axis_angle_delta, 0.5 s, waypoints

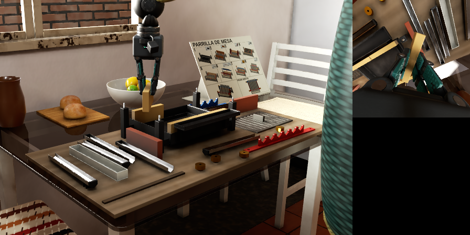R 773 -113 226, 1 0 -100, 79 61 1, 18. Base. Camera -75 756 515, 62 -73 -30, -76 -65 2

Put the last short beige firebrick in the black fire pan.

position: 7.2 -17.6 -2.6; rotation: 0.00 0.00 -1.00 32.7; gripper: 0.0
base: 0.0 0.0 0.0
